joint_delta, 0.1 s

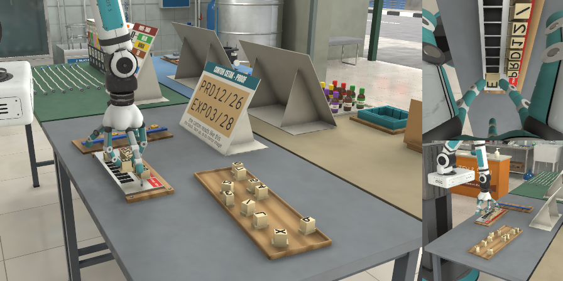R joints -12 29 140 7 12 51, 370 71 82, -2 2 -100, 69 -72 -2, 155, tips 0 -119 127, 112 -36 129, 12 16 148, -69 95 130, -20 -7 149. Torso joints 766. Base. Camera 197 -1053 530, 33 88 -34, 94 -34 0

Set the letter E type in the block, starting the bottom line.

R499508498504495496498t500500500i500500500m499499499r500500501l502501499 B500500500
